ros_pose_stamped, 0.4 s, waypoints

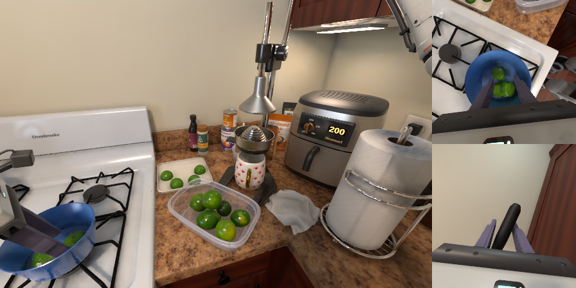R 778 -198 1609, 91 27 31, 22 -96 18, 44. L 401 348 1005, 21 -18 -96, -63 -78 0, 56. Base. Head 0 29. Camera 161 0 1378, 88 0 -48, 0 -100 0
right_pose: {position: {x: 0.7781, y: -0.1979, z: 1.6091}, orientation: {x: -0.572, y: -0.140, z: -0.807, w: 0.038}}
right_gripper: {position: 0.0444}
left_pose: {position: {x: 0.4007, y: 0.3485, z: 1.0052}, orientation: {x: 0.933, y: -0.331, z: 0.131, w: 0.048}}
left_gripper: {position: 0.0555}
base: {forward: 0.0000, left: 0.0000, turn_left: 0.000}
head: {pan: -0.005, tilt: 0.498}

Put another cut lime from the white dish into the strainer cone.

right_pose: {position: {x: 0.7781, y: -0.1979, z: 1.6090}, orientation: {x: -0.572, y: -0.140, z: -0.807, w: 0.038}}
left_pose: {position: {x: 0.3996, y: 0.3495, z: 1.0252}, orientation: {x: 0.933, y: -0.331, z: 0.132, w: 0.048}}
base: {forward: -0.0001, left: -0.0001, turn_left: 0.000}
